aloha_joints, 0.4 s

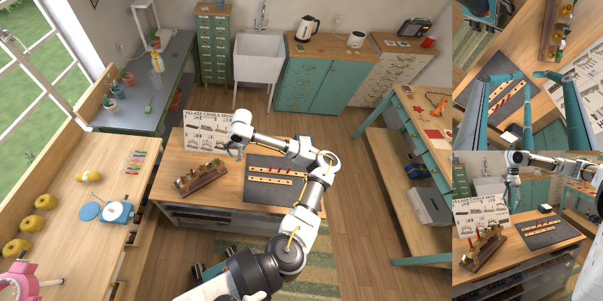R joints 78 62 -71 115 89 -98 66, 535 -302 287, 1 3 -100, 97 -25 1, 25, tips 0 -19 199, 16 10 200, -16 9 199. Torso joints 478. Base. Camera 54 -25 1175, 51 -23 -83, -40 -91 1
[1.364, 1.084, -1.231, 2.005, 1.551, -1.711, 1.154, 0.14, 0.000, -0.019, 0.199, 0.016, 0.010, 0.200, -0.016, 0.009, 0.199, 0.478, 0.000, 0.000, 0.000]

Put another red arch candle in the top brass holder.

[1.287, 1.284, -1.218, 1.948, 1.528, -1.649, 0.900, 0.15, 0.000, -0.019, 0.199, 0.017, 0.010, 0.200, -0.016, 0.010, 0.199, 0.478, 0.000, 0.000, 0.000]
